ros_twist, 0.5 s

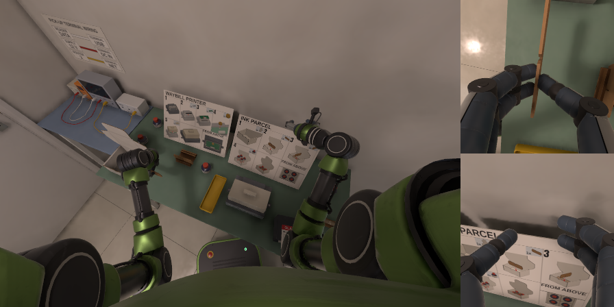R 534 -355 374, 79 -24 -56, -29 -96 0, 44, tips 0 -31 145, 12 30 146, -12 30 146. L 506 309 174, 5 27 -96, 88 -47 -8, 0, tips 0 7 145, 12 -7 146, -12 -7 146. Base. Camera 99 -10 929, 51 -7 -86, -13 -99 0

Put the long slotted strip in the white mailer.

right_twist: {linear: {x: 0.001, y: 0.000, z: 0.000}, angular: {x: 0.00, y: 0.00, z: 0.00}}
right_gripper: {position: 0.044}
right_thumb: {thumb_x: 0.000, thumb_y: 0.000, thumb_z: 0.000}
right_index: {index_x: 0.000, index_y: 0.000, index_z: 0.000}
right_middle: {middle_x: 0.000, middle_y: 0.000, middle_z: 0.000}
left_twist: {linear: {x: 0.123, y: 0.197, z: -0.031}, angular: {x: 0.00, y: 0.00, z: 0.00}}
left_gripper: {position: 0.000}
left_thumb: {thumb_x: 0.000, thumb_y: 0.000, thumb_z: 0.000}
left_index: {index_x: 0.000, index_y: 0.000, index_z: 0.000}
left_middle: {middle_x: 0.000, middle_y: 0.000, middle_z: 0.000}
cmd_vel: {linear: {x: 0.000, y: 0.000}, angular: {z: 0.000}}
